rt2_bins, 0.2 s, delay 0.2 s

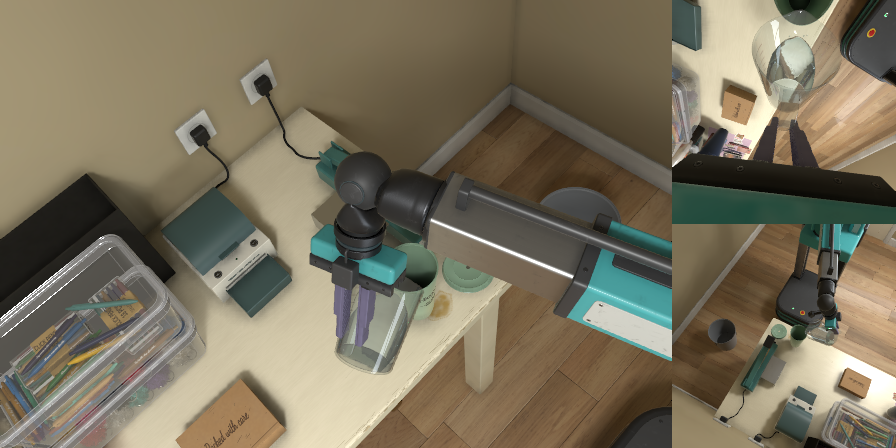R 642 325 1050, -14 41 -90, -95 -31 0, 22. Camera 286 465 1919, 49 -24 -83, -67 -72 -19

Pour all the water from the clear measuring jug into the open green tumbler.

0 128 126 131 133 130 128 255
